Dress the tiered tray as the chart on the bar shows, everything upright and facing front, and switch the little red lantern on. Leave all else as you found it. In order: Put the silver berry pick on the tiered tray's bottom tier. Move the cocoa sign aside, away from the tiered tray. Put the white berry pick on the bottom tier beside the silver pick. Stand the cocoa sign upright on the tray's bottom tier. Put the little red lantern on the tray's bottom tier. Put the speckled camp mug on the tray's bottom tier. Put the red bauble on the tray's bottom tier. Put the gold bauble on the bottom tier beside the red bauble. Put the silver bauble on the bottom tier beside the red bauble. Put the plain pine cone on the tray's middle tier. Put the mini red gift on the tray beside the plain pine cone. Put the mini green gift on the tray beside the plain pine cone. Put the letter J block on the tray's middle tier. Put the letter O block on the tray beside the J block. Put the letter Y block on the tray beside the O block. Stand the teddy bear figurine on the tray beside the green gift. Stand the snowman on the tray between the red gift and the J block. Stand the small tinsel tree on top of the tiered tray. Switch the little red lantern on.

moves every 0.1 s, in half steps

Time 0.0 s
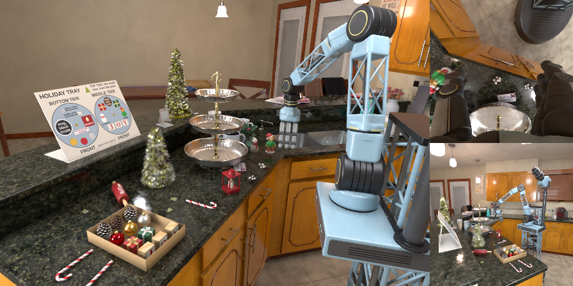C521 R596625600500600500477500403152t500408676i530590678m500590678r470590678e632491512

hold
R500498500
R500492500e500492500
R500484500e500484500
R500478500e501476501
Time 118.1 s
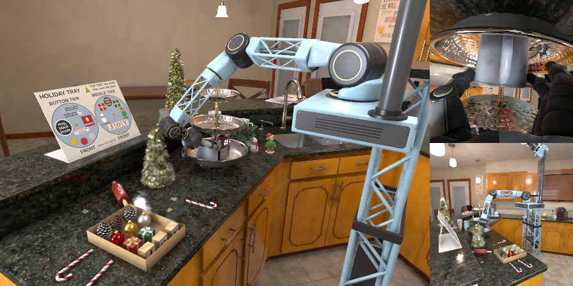C521 R493637604558554562424507565109t500432677i530601673m500564678r470605672e532516581

R500496497i500517490r500518487
R496490493i500515490r500512491
R491486489501498499500i500513490r500510492
R490486488t500501500i500510492
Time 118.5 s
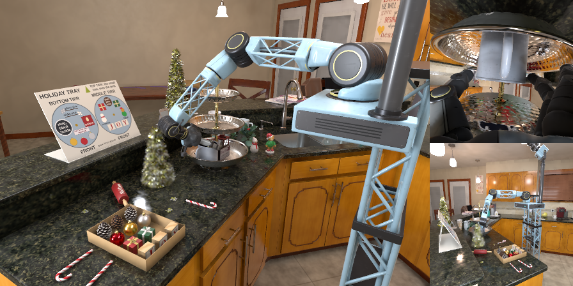C521 R492635603557553563424507564117t500427676i530620661m500568678r470622659e531515581

R491490489501498499500
Rr500502498
hold
Ri500501499
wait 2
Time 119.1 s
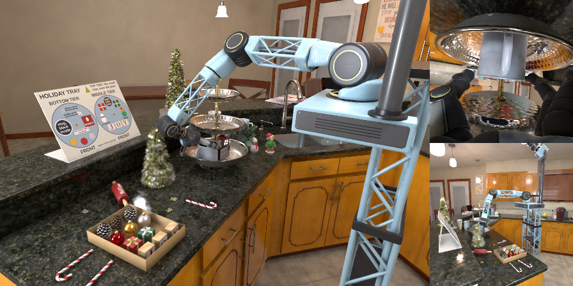C521 R491634602557552563423507564116t500429676i530624657m500568678r470624657e530515580

R488488489499498499500
R478476476500494497500
R468468456501492499500
R466470440503492500500t500502500m500499500
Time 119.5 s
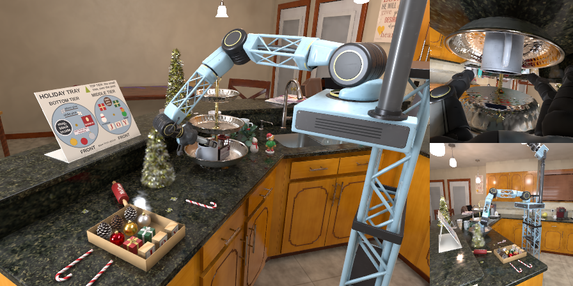C521 R486629596555552565421508560116t500429676i530625657m500568678r470624657e528512577

R471476423503494503500t500504500i500499501m500494500r500499501
R481484413503496503500t500501500i500501500m500499500r500501500e459472450
R486488407502496504500t500501500m500499500e456470445
R491490408t500505501i500497503m500492501r500497503e465480453
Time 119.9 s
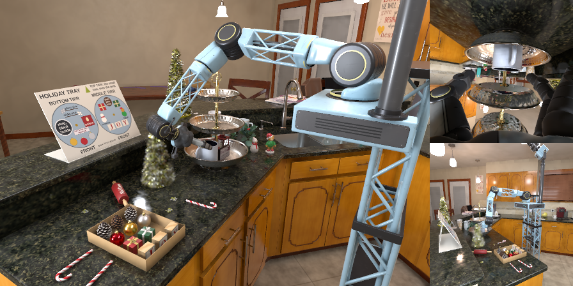C521 R483626580551552568418505558111t500431676i530626656m500566678r470626656e520506568

R496494408500498503500t500501500i500499501m500499500r500499501e474494464
R498496412501498501500t500503500m500497500r500501499e471492458
R496496411500496500500t500503499m500498499e468490453
R493496408500494500500m500496500
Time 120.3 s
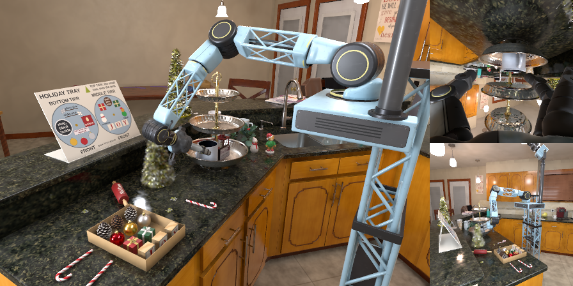C521 R482625559548552570417503555102t500435676i530624657m500560678r470623658e514504559

R489498410499494501500t500504500m500496500e469494448
R484496413497492500500t500504500m500495500e463484432
R478496413497490500500m500495500e461484425
R472494413499488501500t500505500m500495500e469494437
